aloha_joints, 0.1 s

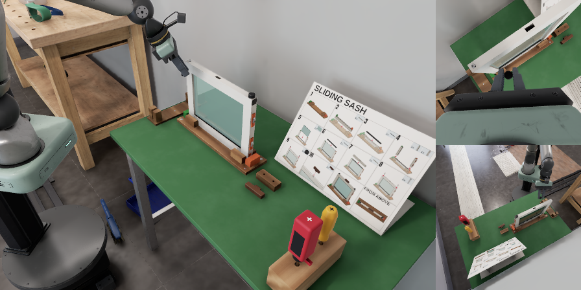R joints -11 12 17 102 -12 37 14, 559 233 256, 47 17 -87, 34 -94 0, 18. Torso joints 366. Base. Camera 834 -702 742, -14 76 -63, 98 18 0
[-0.187, 0.210, 0.294, 1.786, -0.201, 0.640, 0.243, 0.17, 0.366, 0.000, 0.000, 0.000]

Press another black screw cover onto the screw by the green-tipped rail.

[-0.267, 0.239, 0.299, 1.680, -0.253, 0.728, 0.339, 0.00, 0.366, 0.000, 0.000, 0.000]
